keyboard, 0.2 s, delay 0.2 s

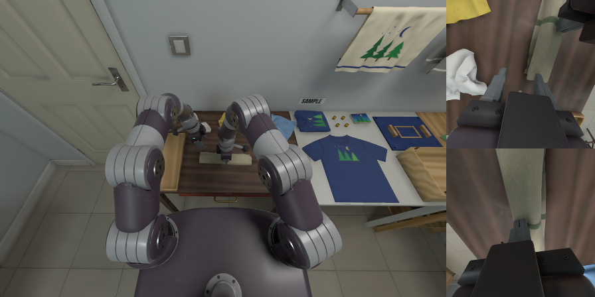R 16 801 445, 0 100 0, 2 0 100, 1. L -105 757 520, 26 97 0, -2 0 -100, 56. Base. Head 0 57. Camera 1616, 0 84 54, 100 0 0

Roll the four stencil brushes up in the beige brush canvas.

R> f4 s13 z5
